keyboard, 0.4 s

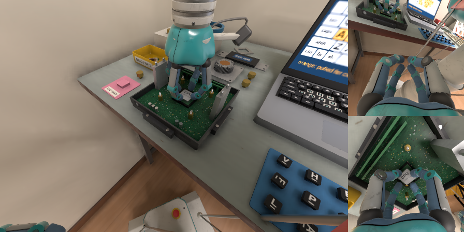R 27 181 227, 0 100 0, -63 0 -77, 28, tips 0 -21 123, 21 0 123, 0 21 123, -21 0 123. L -126 192 -26, 81 26 52, 41 -89 -19, 13, tips 0 14 123, 13 0 124, 0 -13 124, -13 0 123. Base. Head -21 50. Camera 1064, 0 77 64, 100 0 0

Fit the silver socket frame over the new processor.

R> d2 r1 s6 L> x1
